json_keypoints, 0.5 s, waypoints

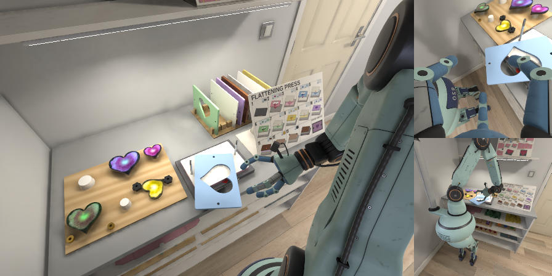R 258 -92 1032, 24 81 -53, 54 -57 -62, 99, tips 0 -58 147, 50 29 147, -49 28 146. Base. Head -27 46. Camera 41 174 1561, 62 -31 -72, -45 -89 0
{"arm": {"points": [229.1, -189.6, 1096.2, 226.2, -58.6, 1068.9, 290.2, -126.3, 995.3], "thumb": [0.0, -57.7, 146.9], "index": [49.9, 28.6, 146.8], "middle": [-49.2, 28.3, 146.5]}, "base": [0.0, 0.0, 0.000], "head": [-0.469, 0.806]}

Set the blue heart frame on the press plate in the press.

{"arm": {"points": [272.1, -106.4, 1122.2, 220.0, -15.9, 1037.9, 322.5, -68.4, 1003.8], "thumb": [0.0, -56.9, 146.6], "index": [50.3, 29.1, 146.1], "middle": [-49.5, 28.4, 146.5]}, "base": [0.3, -0.4, 0.000], "head": [-0.469, 0.808]}
